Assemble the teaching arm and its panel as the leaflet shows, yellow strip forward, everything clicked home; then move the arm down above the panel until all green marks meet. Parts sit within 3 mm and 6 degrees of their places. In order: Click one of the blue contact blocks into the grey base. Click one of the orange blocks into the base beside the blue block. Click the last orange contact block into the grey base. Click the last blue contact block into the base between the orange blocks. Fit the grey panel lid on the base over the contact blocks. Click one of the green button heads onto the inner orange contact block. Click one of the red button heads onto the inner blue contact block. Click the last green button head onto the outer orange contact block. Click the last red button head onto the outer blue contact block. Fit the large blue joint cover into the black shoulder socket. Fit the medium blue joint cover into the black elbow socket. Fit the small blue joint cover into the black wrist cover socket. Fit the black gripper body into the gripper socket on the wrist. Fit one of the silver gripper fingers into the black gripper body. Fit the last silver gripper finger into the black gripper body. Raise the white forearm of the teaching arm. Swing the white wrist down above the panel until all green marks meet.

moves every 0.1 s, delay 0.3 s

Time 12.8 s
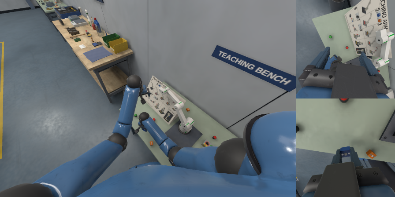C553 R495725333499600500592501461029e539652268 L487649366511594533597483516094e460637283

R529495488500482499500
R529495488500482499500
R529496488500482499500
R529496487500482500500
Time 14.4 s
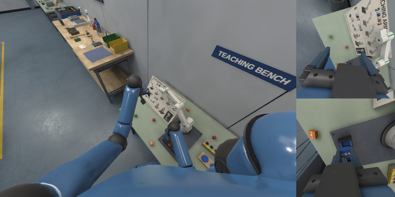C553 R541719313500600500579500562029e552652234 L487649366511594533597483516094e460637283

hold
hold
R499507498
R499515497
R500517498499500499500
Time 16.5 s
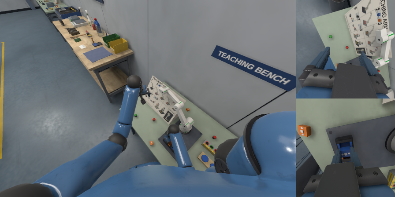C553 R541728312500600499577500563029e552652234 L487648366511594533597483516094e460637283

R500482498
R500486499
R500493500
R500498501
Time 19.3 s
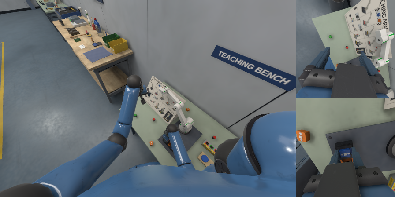C553 R539731315501600500577499564037e551653238 L487649366510594533597483516094e459637283

R499481500500500500500
R499481500
R498486499500497500500
R495493499500493500500
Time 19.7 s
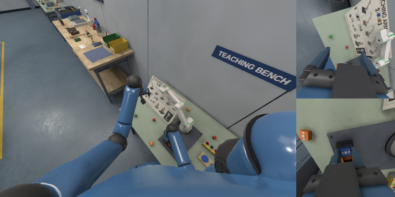C553 R539727314501600500577500564038e552652237 L487649366511594533597483516094e460637283

R491498499500489500510
R486499499500485500500
R482500498500483500500
R480502497500482500500
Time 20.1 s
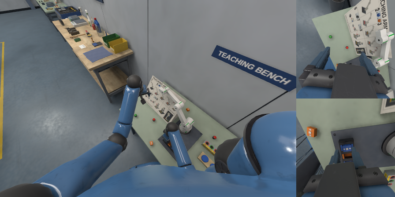C553 R536723314501600500568499574038e552652237 L487648366511594533597483516094e460637283

R479503497500482501500
R478504497500482501500
R478505496500482500500
R478505496500482500500
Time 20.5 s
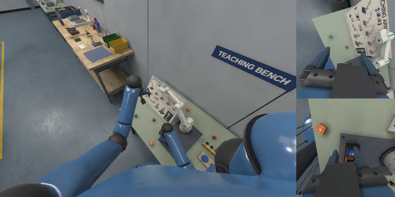C553 R527724313501600500545499589048e554653238 L487649366511594533597483516094e460637283

R478505496500482501500
R478506495500482501500
R479506495500482501500
R480506496499482501500
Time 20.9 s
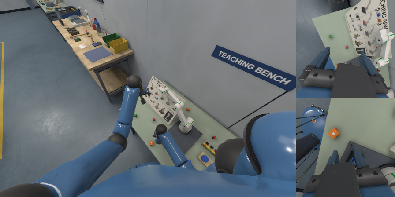C553 R518726311501600501521499598048e555653242 L487649366511594533597483516094e460637283

R481506496500482500500
R483506496500484500500
R488505497500487501500
R492504498500490501500
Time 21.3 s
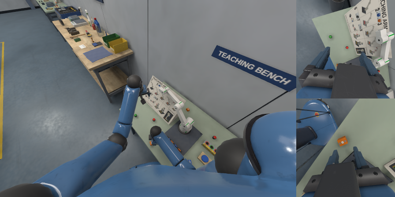C553 R509729309500600500493500600048e555653246 L487649366511594533597483516094e460637283

R496503498500494500500
hold
R500500500
hold
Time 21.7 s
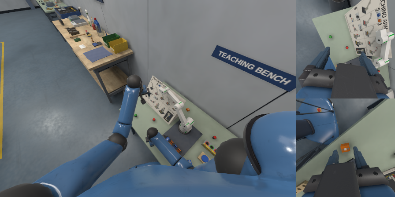C553 R505731308500600500477500597048e554654247 L487649366511594533597483516094e460637283

hold
R501507500500499500500
R502514500499499500500
R501515500
R500512500
R500507499
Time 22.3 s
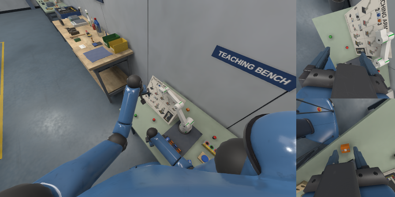C553 R505734308500600500476500597048e553654248 L487649366511594533597483516094e460637283

hold
hold
hold
hold
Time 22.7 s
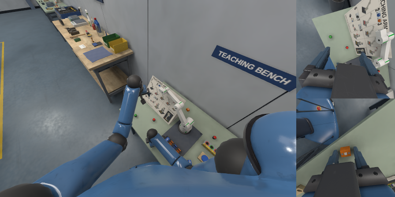C553 R505738308500600500477500597048e553654249 L487649366511594533597483516094e460637283

R500499500500500500460
R500499500500500500460
R500500500500500500460
R500500500500500500461
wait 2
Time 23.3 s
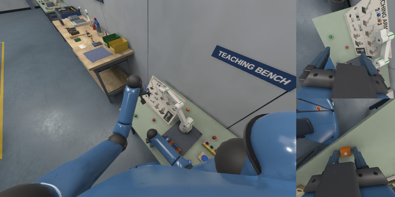C553 R505738308500600500477500597032e553654249 L487649366511594533597483516094e460637283

R500497500
R500492500
R500486500
R500482500
R500482500
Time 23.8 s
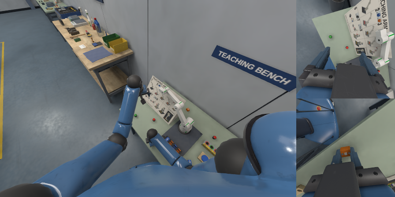C553 R505737308500600500477500597029e553654248 L487649366511594533597483516094e460637283

R500485500
R500491500
hold
R500499500
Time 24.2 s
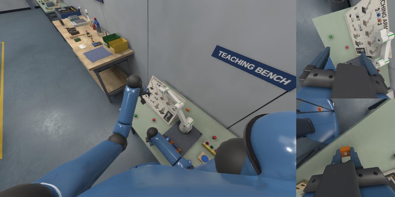C553 R505729308500600500477500597029e554654247 L487649366511594533597483516094e460637283

hold
hold
B497499500
B488494498
B476488496
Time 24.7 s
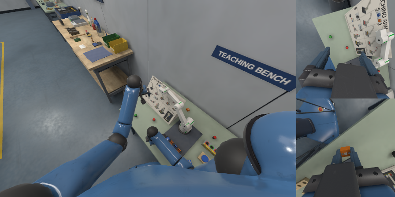C553 R505728308500600500477500597029e554654247 L487649366511594533597483516094e460637283

B466483495
R504498495501500501500 B462480494
B462480494
B468484495
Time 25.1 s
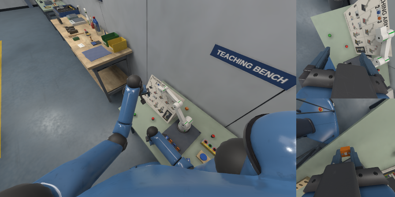C554 R506728307500600499477501597029e556653245 L487649366511594532597483516094e461637281

B478489497
B491495498
hold
hold
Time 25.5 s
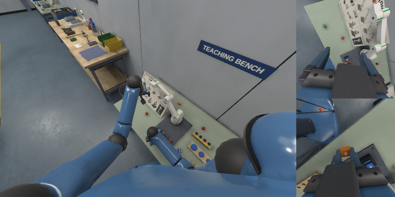C553 R504727309499600500477499597029e552654248 L486648367510594534597484516094e458637285

hold
hold
hold
hold
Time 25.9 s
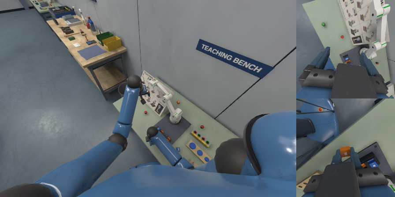C553 R506728307500600499477501597029e555653245 L487649366511594533597483516094e461637282

hold
hold
hold
R502499503500503500500
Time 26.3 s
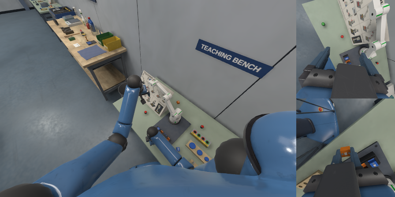C553 R505728309499600500477500597029e553654248 L487648367510594533597483516094e459637284

R506497504500508500500
R509495507500512500500
R511494510500515500500
R512494512500517499500
